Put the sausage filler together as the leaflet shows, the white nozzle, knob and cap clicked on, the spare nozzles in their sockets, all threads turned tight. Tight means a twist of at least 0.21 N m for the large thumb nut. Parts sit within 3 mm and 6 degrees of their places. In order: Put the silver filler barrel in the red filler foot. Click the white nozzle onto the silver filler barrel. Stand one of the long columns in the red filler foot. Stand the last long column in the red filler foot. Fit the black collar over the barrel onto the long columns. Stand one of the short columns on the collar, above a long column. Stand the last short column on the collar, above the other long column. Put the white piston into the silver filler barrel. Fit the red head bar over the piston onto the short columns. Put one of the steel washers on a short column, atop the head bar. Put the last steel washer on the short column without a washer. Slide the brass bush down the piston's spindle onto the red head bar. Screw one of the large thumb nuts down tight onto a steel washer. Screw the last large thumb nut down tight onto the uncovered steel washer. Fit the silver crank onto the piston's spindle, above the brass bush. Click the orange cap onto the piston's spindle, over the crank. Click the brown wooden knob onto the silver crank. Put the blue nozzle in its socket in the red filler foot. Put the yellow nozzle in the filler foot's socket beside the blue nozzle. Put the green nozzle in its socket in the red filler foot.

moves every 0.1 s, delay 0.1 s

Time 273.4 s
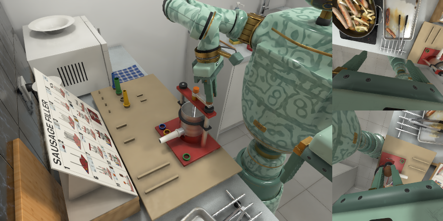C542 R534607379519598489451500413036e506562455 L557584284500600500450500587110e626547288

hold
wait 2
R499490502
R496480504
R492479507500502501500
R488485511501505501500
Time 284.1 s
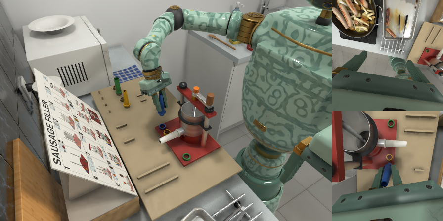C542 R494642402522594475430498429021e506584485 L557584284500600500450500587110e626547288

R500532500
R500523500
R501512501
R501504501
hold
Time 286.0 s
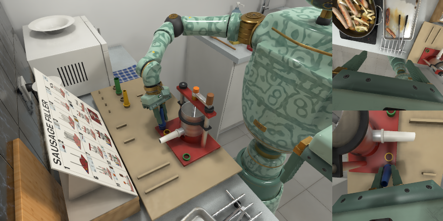C542 R494655402522594475430497429021e506590484 L557584284500600500450500587110e626547288

R500508500
R499500500
R500500500
hold
hold
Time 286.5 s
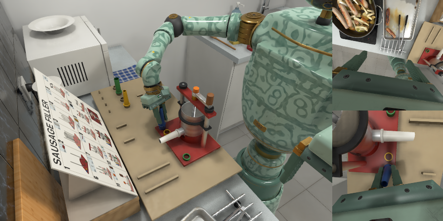C542 R494655402522594475430497429021e506590484 L556584284500600500450500587110e626547288

hold
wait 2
R500499500
R500498500
hold
R501499501500499499500
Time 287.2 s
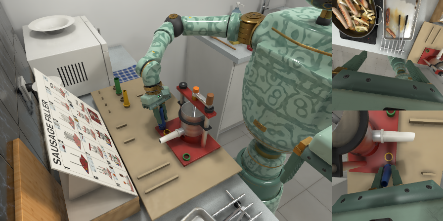C542 R494655402522594475430497429021e506590484 L557584284500600500450500587110e626547288

R501500501
R501502500500500500500
R501503500
R501503500
R500505500
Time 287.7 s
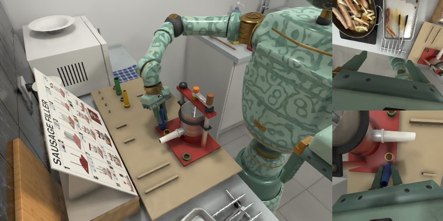C542 R494655402522594475430497428021e506590484 L557584284500600500450500587110e626547288

R500506500
R500500500
hold
hold
hold
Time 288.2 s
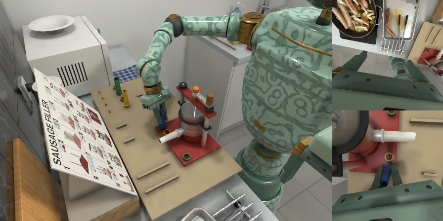C542 R494655402523594475431498428021e506590484 L557584284500600500450500587110e626547288

hold
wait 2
R500499500
R500498500
R500498500
R500498500
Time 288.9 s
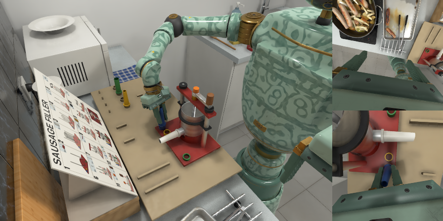C542 R494655402523594475430498428021e506590484 L557584284500600500450500587110e626547288

R500500500
R500502499
R501503500
R501503500
R501505500
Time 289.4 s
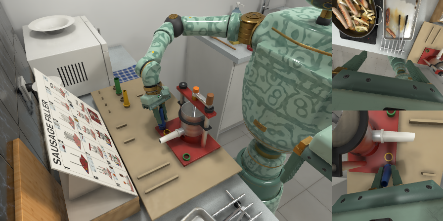C542 R494655402522594475430497428021e506590484 L557584284500600500450500587110e626547288

R500506500
R500507500
R500500500
hold
hold
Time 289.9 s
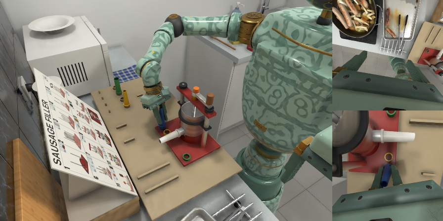C542 R494655402523594475430498428021e506590483 L557584284500600500450500587110e626547288

hold
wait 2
R501500500
R501498500
hold
R501498500
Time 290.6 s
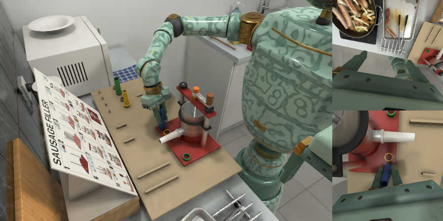C542 R494655402523594475430498428021e506590483 L557584284500600500450500587110e626547288

R502500501
R501501501
R501503500
R500503500
R501504500
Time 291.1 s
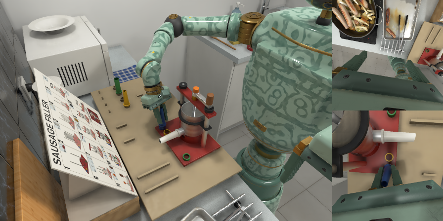C542 R495655402523594475430498428021e506590484 L557584284500600500450500587110e626547288

R501505500
R501507500
R500508500
R500500500
hold
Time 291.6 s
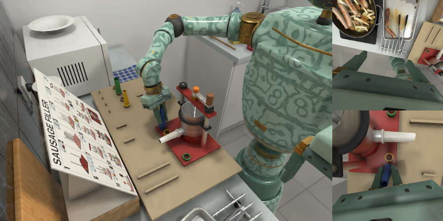C542 R495655402523594475430497428021e506590484 L557584284500600500450500587110e626547288

hold
hold
hold
hold
R501498500501500500500
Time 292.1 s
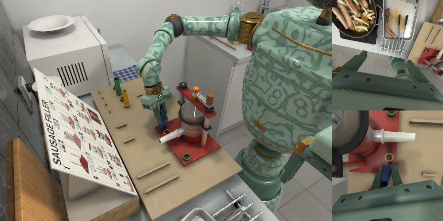C542 R495655402522594475430498428021e506590484 L557584284500600500450500587110e626547288

R501496500502500500500
R501496500504500501500
R500497500506500502500
R500499500507500502500
R500500499506500502500
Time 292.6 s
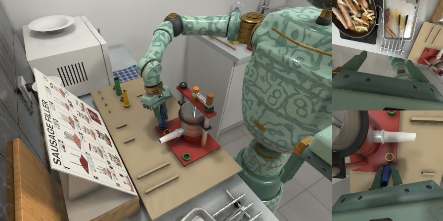C542 R495654402521596483430502428021e505588480 L557584284500600500450500587110e626547288

R500499499505500502500
R500499500505500502500
hold
hold
hold
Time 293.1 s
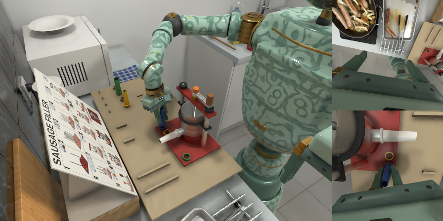C542 R495654401518598489430505429021e504586477 L557584284500600500450500587110e626547288

R501500501
R501503501
R501504500
R500505500
R500505500
R500505500
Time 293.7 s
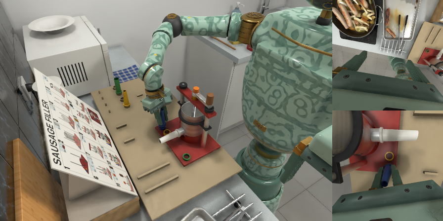C542 R495656401518598489430505429021e504587477 L557584284500600500450500587110e626547288

R501504500
R501504501
R500503501
R500502500
hold
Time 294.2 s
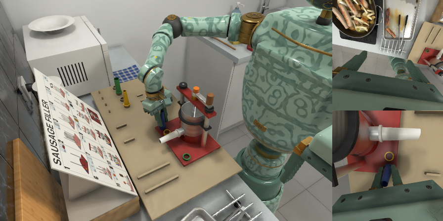C542 R495658402518598489430505429021e504588477 L557584284500600500450500587110e626547288

hold
R500500500
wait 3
R500500500500500500515
hold
R501501500
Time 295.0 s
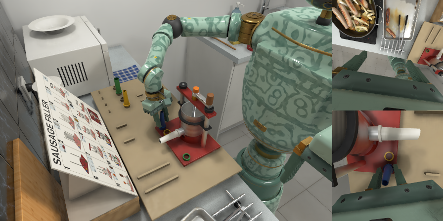C542 R494658401518598489430505429036e504588476 L557584284500600500450500587110e626547288

hold
hold
hold
R500498501
R498490502
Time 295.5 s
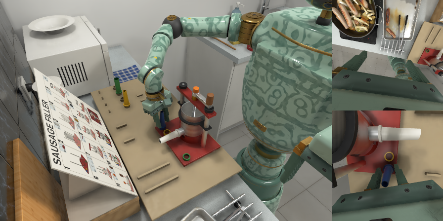C542 R495658402518598489430505429036e504588477 L557584284500600500450500587110e626547288

R497480502
R496474502
R495473503
R493473505
R490475509500501500500
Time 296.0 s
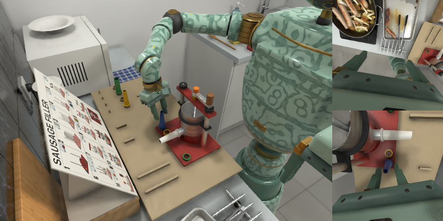C542 R492645403518598489430505429036e505582478 L557584284500600500450500587110e626547288

R482484517500503500500
R474493525500505500500
R465498534500507501500
R459499540499508502500
R456499543499509502500
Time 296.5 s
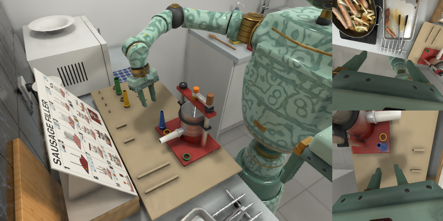C542 R478641415516598487424504435036e506580484 L557584284500600500450500587110e626547288

R456499542499509501500
R457499541499509501500
R460499538500508502500
R467500532500507502500
R475501524500505501500
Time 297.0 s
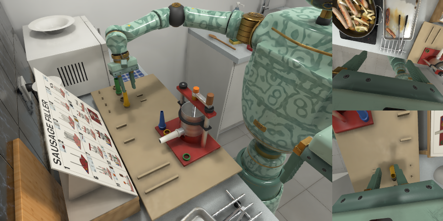C542 R454641438512598483414501448036e508580489 L557584284500600500450500587110e626547288

R485505514500503501500
R493508505
R498507501
hold
R500500501
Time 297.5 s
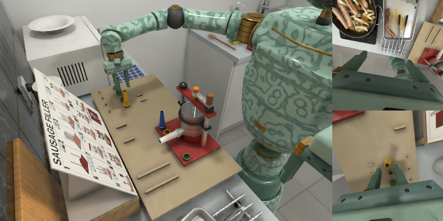C542 R450643442511598482413501451036e507582488 L557584284500600500450500587110e626547288

R500500501
hold
hold
hold
R502509498500501500500
R503519497
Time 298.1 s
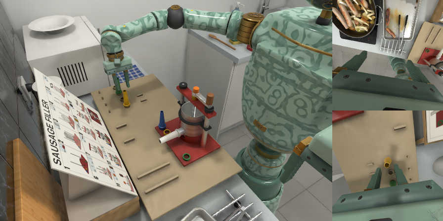C542 R450645442510598482413500451036e507583488 L557584284500600500450500587110e626547288

R503524496
R503524495
R503521496
R502515497
R501507499
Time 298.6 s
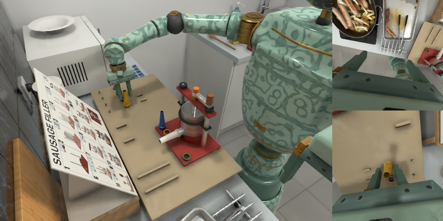C542 R451656440511598482413501451036e507587487 L557584284500600500450500587110e626547288

R501502500
R501500500
R500499500500500500464
R500499500
hold
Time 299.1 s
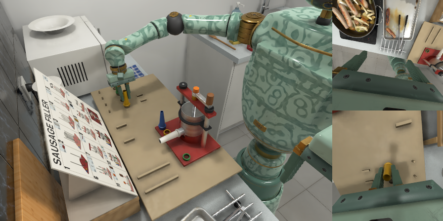C542 R451657440510598482413501451020e507588486 L557584284500600500450500587110e626547288

hold
R501498501
R501493500
R500488500
R500489500
R501494500
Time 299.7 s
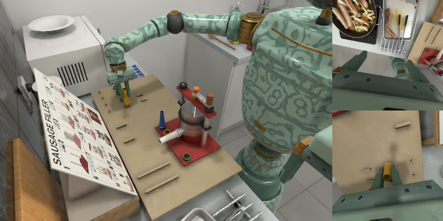C542 R451654440510598482413500451020e507587487 L557584284500600500450500587110e626547288

hold
hold
R501490498
R503481494500498500500
R509482485500496500500
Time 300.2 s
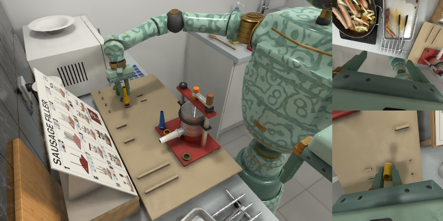C542 R451651439510598482413500451020e507586487 L556584284500600500450500587110e626547288

R516487474500494500500
R522490461500490500500
R528490452500488500500
R532490448500487500500
R535490448500486500500
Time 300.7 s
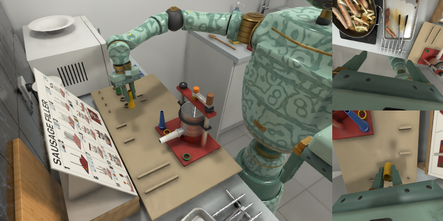C542 R464644417513598485424500436020e505582481 L557584284500600500450500587110e626547288

R538490451500486500500
R541490454499487500500
R543490461499487499500e497492480
R545491469499487499500
R544493483500488499500
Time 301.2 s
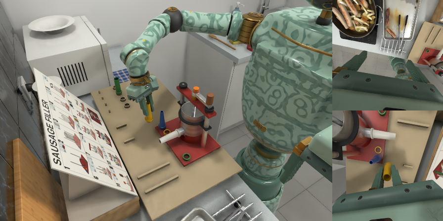C542 R487639395516598488442500419020e503578470 L557584284500600500450500587110e626547288

R539495494500490499500
R527498501499494499500
R515503504499497499500
R507513503
R502522501500499500500
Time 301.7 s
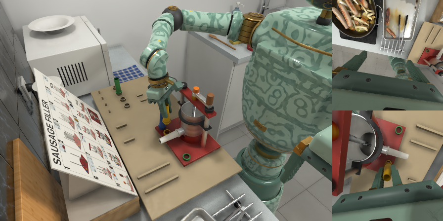C542 R499640394518598489451500413020e504579471 L557584284500600500450500587110e626547288

R500523500
R500518501
R500511501
hold
hold
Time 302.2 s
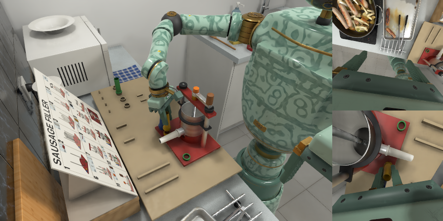C542 R499648394518598490451500413020e503583471 L557584284500600500450500587110e626547288

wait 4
R501501500
R501503500
R500505501
R500505501
R500505500
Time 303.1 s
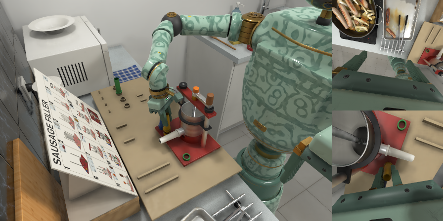C542 R499650394518598490451500413020e503584471 L557584284500600500450500587110e626547288

R500505500
R501505500
R501505500
R500505501
R500505501
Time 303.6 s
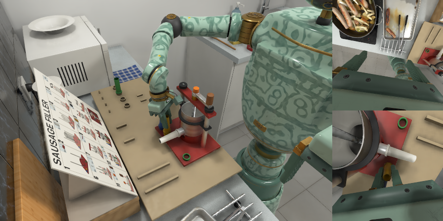C542 R499653394518598490451500413020e503586471 L557584284500600500450500587110e626547288

hold
R501501500
hold
hold
R500500500
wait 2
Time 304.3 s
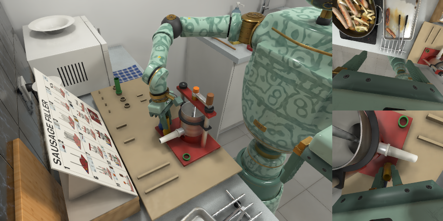C542 R499654394518598490451500413020e503586471 L557584284500600500450500587110e626547288

hold
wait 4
R500500500500500500517
hold
R501500500
R501500500
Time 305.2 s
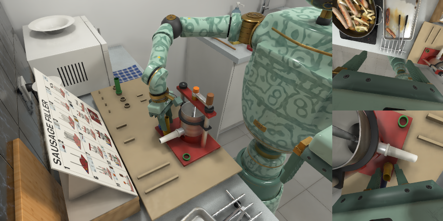C542 R499654394518598490451500413037e503586470 L557584284500600500450500587110e626547288

hold
hold
R499490501
R497480502
R495472504
R494469505500501500500
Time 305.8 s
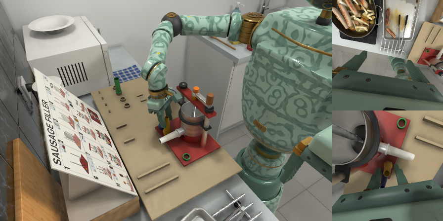C542 R498647395518598490451500413037e503582472 L557584284500600500450500587110e626547288

R493472507500502500500
R491478511500504501500
R484488520500510501500
R478495530499515501500
R472499540498520501500
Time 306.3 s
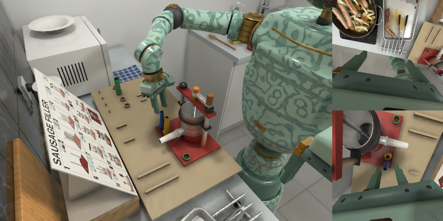C542 R490637403515598486439498420037e505578481 L557584283500600501450500587110e626547288

R467500545498523502500
R466500548498523501500
R466499548497523501500
R465499548496524501500
R465499548496524500500
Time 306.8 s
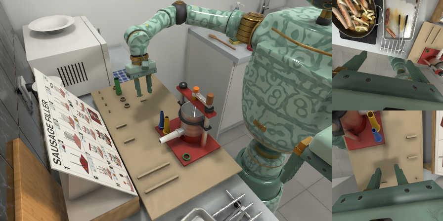C542 R472637428505597476412493454037e513581500 L557584284500600500450500587110e626547288

R465499548496523499500
R466499547495523499503
R466499547494523499500
R466500547494523498500
R466501546494522498500
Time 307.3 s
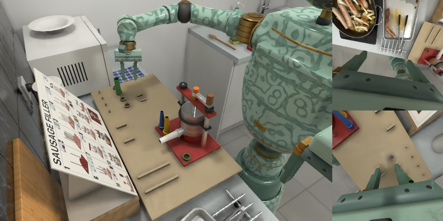C542 R454637451497594467401494492040e518583508 L557584284500600500450500587110e626547288

R468503543494521498500
R474507535495518498500
R480511526495515498500
R488514513497509499500
R493514504499504500500
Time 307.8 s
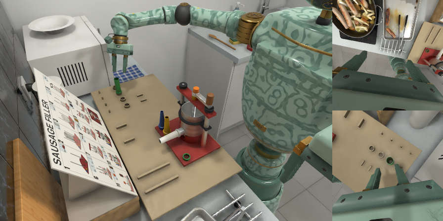C542 R440642471489591459403500526040e518586507 L557584284500600500450500587110e626547288

R497508499500502500500
hold
hold
hold
R500500500
hold
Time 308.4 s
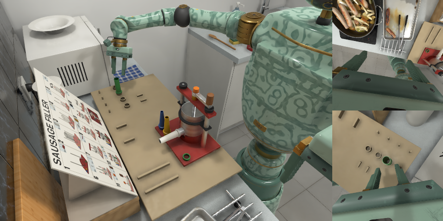C542 R439644470488591459404500528040e517587506 L557584284500600500450500587110e626547288

hold
hold
R500507496
R498515492
R497521490
R497522490
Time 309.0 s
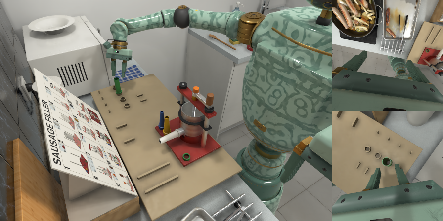C542 R439647469489591460404500528040e516588505 L557584284500600500450500587110e626547288

R498523490
R498521491
R498517493
R499512495
R500506497
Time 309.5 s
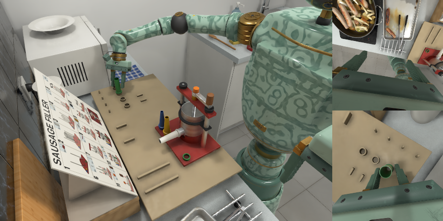C542 R437660463489591459404500528040e513594499 L557584284500600500450500587110e626547288

R500501499
hold
R500500500500500500460
hold
hold
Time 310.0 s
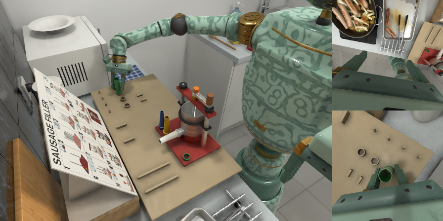C542 R437661463489591459404500528024e513594499 L557584284500600500450500587110e626547288

hold
R501498501
R501492500e500493502
R500487500
R500489500
R501494501
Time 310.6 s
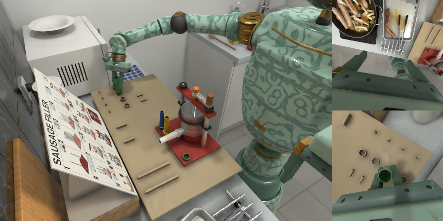C542 R437657463488591459404500528023e513592499 L557584284500600500450500587110e626547288

hold
hold
hold
R501490498500499500500
R503482495500497501500
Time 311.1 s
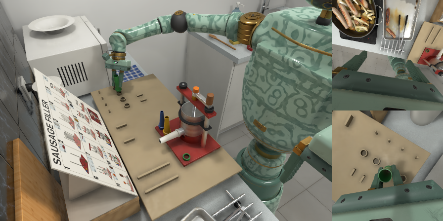C542 R437656463489591460404500528023e513591500 L557584284500600500450500587110e626547288

R509481486502494501500
R515485476504490501500
R521487464505484501500
R526488455506480501500
R529487450506478501500
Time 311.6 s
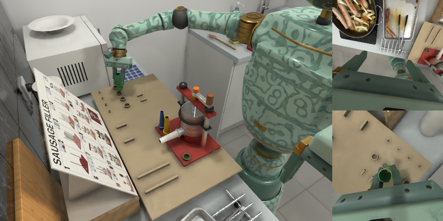C542 R444648450494593463400497508023e513586500 L557584284500600500450500587110e626547288

R530486450505478501500
R530486450505477500500
R530487450504477499500
R530488450504477499500e488489471
R531489450503477499500e489488469
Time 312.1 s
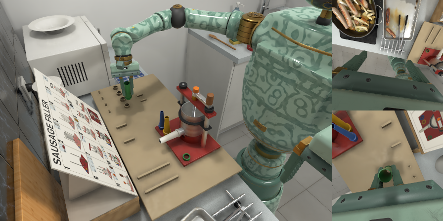C542 R460641423506596472406497467023e508582489 L557584284500600500450500587110e626547288

R532490451502477499500
R534492452502477498500
R535494452501477498500
R536496452501477497500
R537498453500477497500
